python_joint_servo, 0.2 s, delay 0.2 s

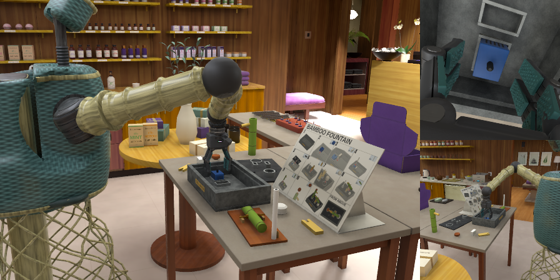R joints 116 42 55 122 98 67 -14, 614 -144 71, 0 -1 -100, -100 7 0, 74. Torso joints 631. Base. Camera -35 -1578 606, 38 89 -26, 92 -39 0
arm.servo_j([2.032, 0.736, 0.959, 2.128, 1.716, 1.171, -0.244])
arm.gripper.move(0.074)
torso.move(0.631)
base.move(0.000, 0.000, 0.000)

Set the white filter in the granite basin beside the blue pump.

arm.servo_j([2.088, 0.681, 0.993, 2.110, 1.806, 1.192, 0.007])
